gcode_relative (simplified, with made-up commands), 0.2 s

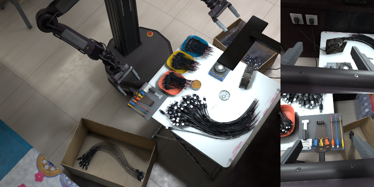R 373 -328 154, 62 13 -78, 20 -98 0, 110. L 525 259 323, 87 13 -47, 15 -99 0, 104. Base. Camera 1133 -769 1794, -38 24 -89, 65 75 -7

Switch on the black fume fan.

T2 G91 G1 X30.2 Y-7.5 Z-18.0 A-0.7 B3.4 C0.5 S70.8
